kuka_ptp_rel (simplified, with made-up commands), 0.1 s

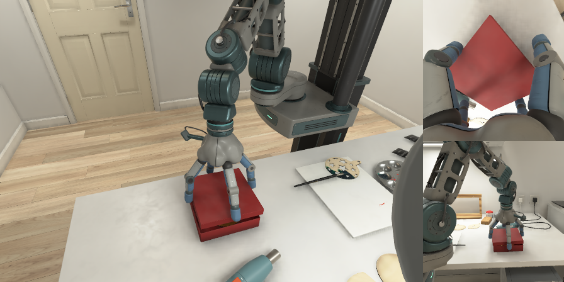R joints -31 -12 21 113 -9 36 -133, 466 388 826, 3 19 -98, -100 -2 -4, 150, tips 0 -84 158, 99 0 155, 0 85 158, -97 0 155. Torso joints 513. Camera 604 783 1287, -22 -77 -59, -96 28 -1

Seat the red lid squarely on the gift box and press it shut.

PTP_REL {A1 0.09, A2 0.01, A3 0.20, A4 0.02, A5 -0.02, A6 -0.20, A7 -0.11}
GRIP(135.3)
